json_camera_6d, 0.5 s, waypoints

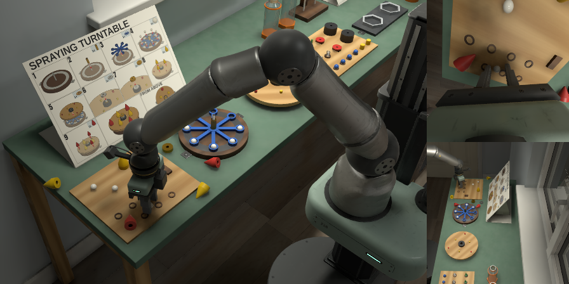R -155 148 1220, -1 72 69, 27 -67 69, 31. Camera 978, 1 -72 -69
{"arm": {"position": [-0.155, 0.148, 1.220], "rotation": [-0.962, -0.193, 0.193, 0.272, -0.666, 0.694], "gripper": 0.031}}

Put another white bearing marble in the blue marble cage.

{"arm": {"position": [-0.155, 0.149, 1.219], "rotation": [-0.962, -0.194, 0.192, 0.273, -0.665, 0.695], "gripper": 0.012}}
